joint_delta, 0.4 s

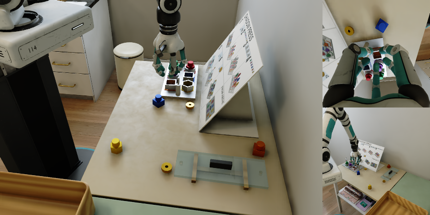R joints -38 34 117 0 28 -99, 423 283 894, 0 0 -100, -73 68 0, 36, tips 0 -26 146, 25 -8 147, 16 21 147, -15 21 147, -24 -8 147. Torso joints 745. Base. Camera 834 -488 1418, -39 68 -62, 87 49 -1

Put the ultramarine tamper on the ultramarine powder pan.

R567518558493427439500t500500500i500500500m501501500r500500500l500500500 B500500500
